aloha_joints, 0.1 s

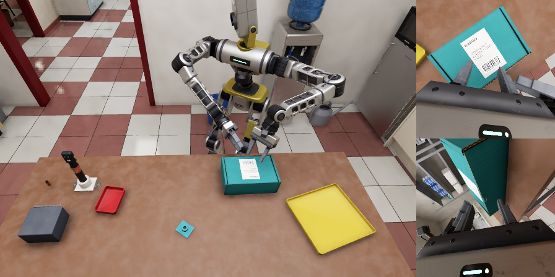R joints 100 1 -127 87 -27 -17 63, 490 190 99, 38 83 -41, -40 -25 -88, 52. L joints 115 59 -122 103 -95 53 31, 532 281 133, 47 -11 -88, -26 -97 -1, 56. Torso joints 379. Base. Camera 1235 409 947, -61 -32 -72, -48 88 2
[2.008, 1.036, -2.123, 1.805, -1.662, 0.919, 0.544, 0.51, 1.738, 0.011, -2.222, 1.524, -0.475, -0.292, 1.104, 0.47, 0.379, 0.000, 0.000, 0.000]

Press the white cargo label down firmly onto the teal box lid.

[2.091, 1.184, -2.104, 1.871, -1.619, 1.018, 0.438, 0.61, 1.880, 0.116, -2.230, 1.579, -0.390, -0.082, 1.141, 0.65, 0.379, 0.000, 0.000, 0.000]
